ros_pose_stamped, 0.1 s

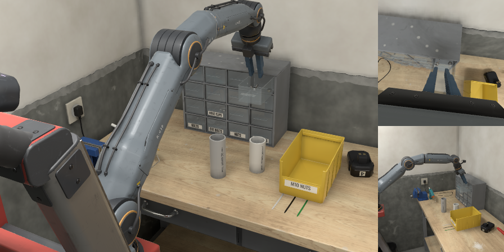R 904 10 316, 47 7 -88, 1 -100 -7, 23. Camera -557 -566 894, 77 45 -45, 49 -87 -5
pose: {position: {x: 0.9042, y: 0.0098, z: 0.3162}, orientation: {x: -0.970, y: 0.002, z: -0.242, w: 0.036}}
gripper: {position: 0.0233}

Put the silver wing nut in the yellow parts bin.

pose: {position: {x: 0.9124, y: 0.0138, z: 0.3083}, orientation: {x: -0.953, y: 0.004, z: -0.295, w: 0.073}}
gripper: {position: 0.0143}
